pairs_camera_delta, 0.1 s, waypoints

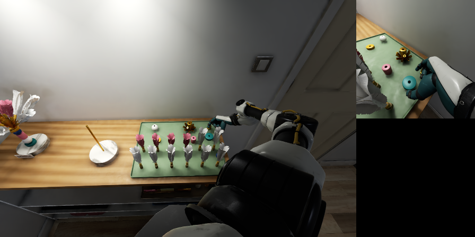R 208 73 886, -47 77 44, -46 -64 62, 44, tips 15 6 124, 15 87 126, 6 44 75, -10 40 66, -21 39 60. Base. Head -46 46. Camera 1551, 0 -69 -72

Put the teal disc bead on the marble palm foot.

position x=-9 y=+18 z=+17 rotation rx=+0.0 ry=+0.0 rz=+0.1 grip=-1 thumb thumb_x=+0 thumb_y=+1 thumb_z=+0 index index_x=+0 index_y=-1 index_z=+0 middle middle_x=+1 middle_y=-1 middle_z=+0 ring ring_x=+0 ring_y=+0 ring_z=+0 little little_x=+0 little_y=+0 little_z=+0 | base forward=+0 left=+0 turn_left=+0.0 | head pan=+0.1 tilt=+0.0
